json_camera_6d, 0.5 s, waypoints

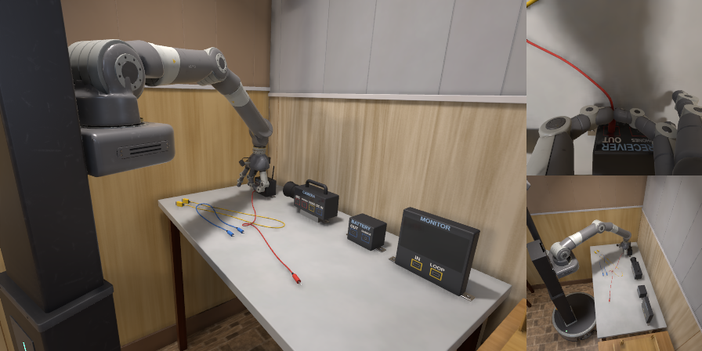R -33 66 1327, -8 95 29, -59 -28 76, 0, tips 0 -13 159, 30 103 172, 0 8 162, -30 100 173. Base. Camera 462, 2 -96 -27
{"arm": {"position": [-0.033, 0.066, 1.327], "rotation": [-0.805, 0.109, -0.583, -0.588, -0.281, 0.758], "gripper": 0.000, "thumb": [0.000, -0.013, 0.159], "index": [0.030, 0.103, 0.172], "middle": [0.000, 0.008, 0.162], "ring": [-0.030, 0.100, 0.173]}, "base": [0.000, 0.000, 0.000]}

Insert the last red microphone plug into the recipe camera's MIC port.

{"arm": {"position": [-0.034, 0.064, 1.327], "rotation": [-0.806, 0.113, -0.580, -0.586, -0.281, 0.760], "gripper": 0.015, "thumb": [0.000, -0.020, 0.158], "index": [0.030, 0.125, 0.156], "middle": [0.000, 0.018, 0.159], "ring": [-0.030, 0.124, 0.157]}, "base": [0.000, 0.000, 0.001]}
